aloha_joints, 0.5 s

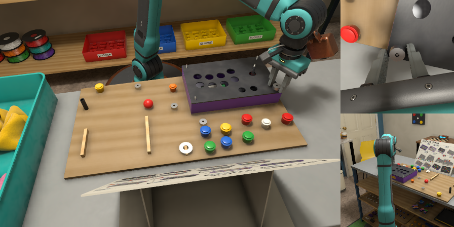R joints -18 10 94 0 76 -80, 715 225 88, 0 0 -100, -99 -14 0, 32. Camera 1074 -308 610, -61 25 -75, 45 89 -6
[-0.321, 0.176, 1.635, 0.004, 1.329, -1.393, 0.29]

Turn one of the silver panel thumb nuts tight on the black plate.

[-0.322, 0.179, 1.631, -0.001, 1.335, -2.646, 0.29]
